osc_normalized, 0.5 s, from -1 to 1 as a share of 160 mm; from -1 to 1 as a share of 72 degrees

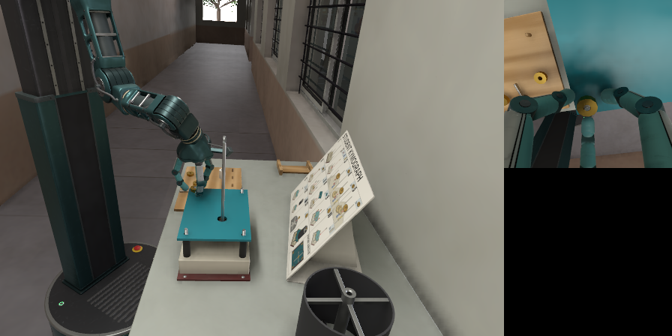R 451 -7 129, 0 0 -100, -13 -99 0, 40, tips 0 -28 152, 24 14 153, -24 14 153. Base. Camera 954 -629 586, -42 80 -44, 87 49 6

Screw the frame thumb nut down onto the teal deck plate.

[-0.034, 0.031, 0.115, -0.001, -0.001, 0.010, 0.46, 0.000, 0.000, 0.000, 0.000, 0.000, 0.000, 0.000, 0.000, 0.000, 0.000, 0.000, 0.000]
